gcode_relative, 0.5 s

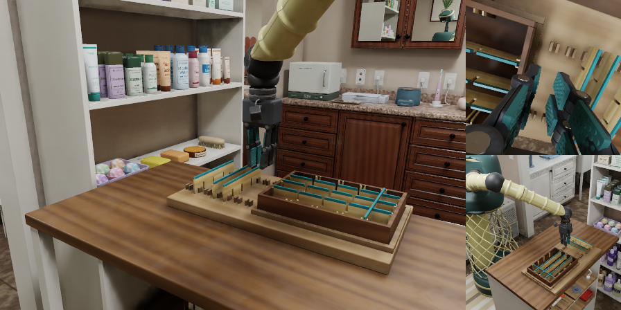R 845 -349 136, 0 -1 -100, 41 91 0, 19. Base. Camera -4 -404 396, 95 14 -28, 15 -99 1

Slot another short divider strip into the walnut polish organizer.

G91 G1 X13.7 Y51.8 Z-0.3
